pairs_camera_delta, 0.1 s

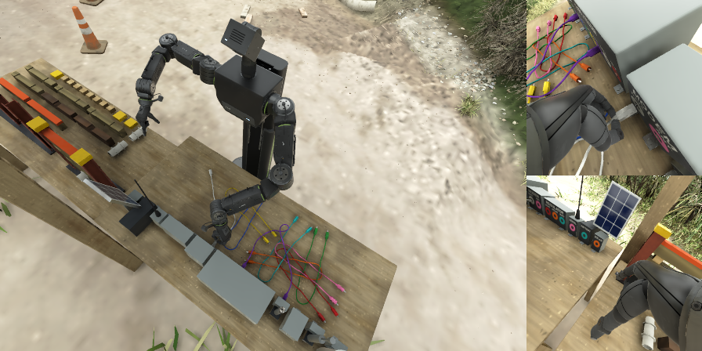R -569 -241 1278, 14 62 77, -48 73 -50, 61, tips 13 -11 103, 13 89 104, 5 37 63, -8 34 56, -18 32 50. L -212 298 1145, -54 48 70, -73 -68 -10, 0, tips 14 -31 90, 16 -44 92, 6 -37 54, -8 -34 48, -18 -34 44. Base. Camera 1182, 9 -52 -85

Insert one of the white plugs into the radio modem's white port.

R: position x=+0 y=+1 z=+0 rotation rx=+0.0 ry=+0.1 rz=+0.0 grip=-1 thumb thumb_x=+0 thumb_y=+0 thumb_z=+0 index index_x=+0 index_y=+0 index_z=+0 middle middle_x=+0 middle_y=+0 middle_z=+0 ring ring_x=+0 ring_y=-1 ring_z=+0 little little_x=+0 little_y=+0 little_z=+0 | L: position x=-5 y=+4 z=-4 rotation rx=-0.1 ry=+0.0 rz=+0.1 thumb thumb_x=+3 thumb_y=-14 thumb_z=-8 index index_x=+3 index_y=+15 index_z=-10 middle middle_x=+0 middle_y=-1 middle_z=-1 ring ring_x=-1 ring_y=-1 ring_z=-1 little little_x=+0 little_y=-1 little_z=-1 | base forward=+0 left=+0 turn_left=+0.0
